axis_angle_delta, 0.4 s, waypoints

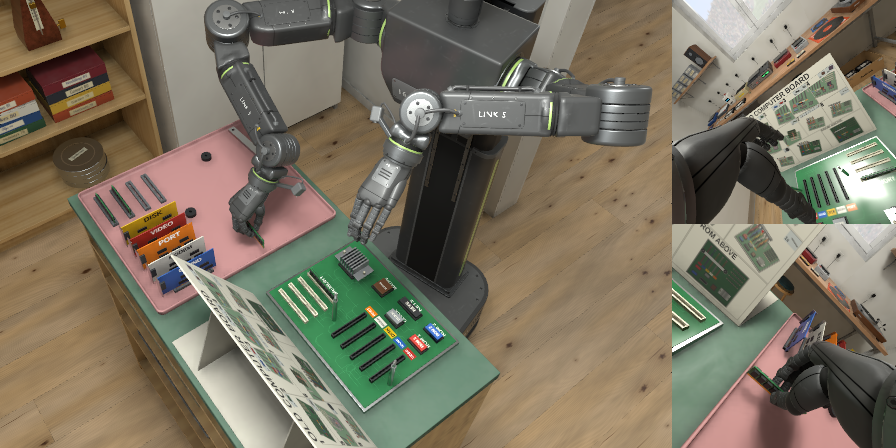R 514 -177 59, -7 2 -100, 96 -25 -8, 4, tips 12 30 105, 20 46 105, 5 46 105, -8 35 51, -18 34 46. L 515 112 330, 0 0 -100, -100 0 0, 81, tips 13 10 103, 18 -89 104, 3 -90 105, -11 -90 102, -24 -88 86. Base. Camera 1150 473 1202, -52 -35 -78, -61 79 4

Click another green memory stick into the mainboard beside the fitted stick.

right position: 2.0 13.8 0.0; rotation: 0.47 0.85 0.25 1.9; gripper: 0.0; thumb: 0.0 0.5 -0.1; index: -0.1 -0.2 -0.1; middle: 0.0 -0.3 -0.1; ring: 0.0 0.0 0.0; little: 0.0 0.0 0.0
left position: 0.0 0.0 0.0; rotation: -0.95 -0.22 -0.22 0.1
base: 0.0 0.0 0.0
